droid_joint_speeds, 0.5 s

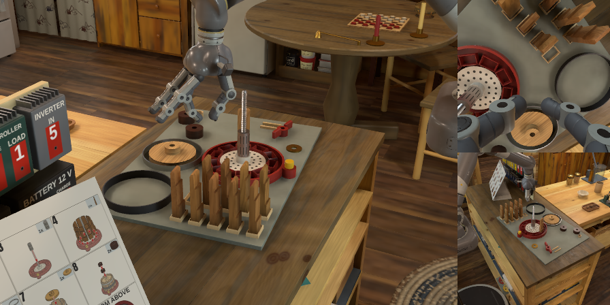R joints -39 41 -30 84 7 68 -66, 665 214 223, 5 6 -100, 65 76 8, 17, tips 0 -21 175, 30 124 157, 0 19 178, -30 122 159. Torso joints 841. Base. Camera 78 1393 806, 36 -81 -46, -91 -41 1

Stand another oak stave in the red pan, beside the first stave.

[-0.42, 0.43, -0.31, -0.51, 0.16, 0.26, 1.58, 0.89, 0.000, 0.000, 0.000, 0.000, 0.000, 0.000, 0.000, 0.000, 0.000, 0.000, 0.000, 0.000, 0.002, 0.000, 0.000, 0.000]
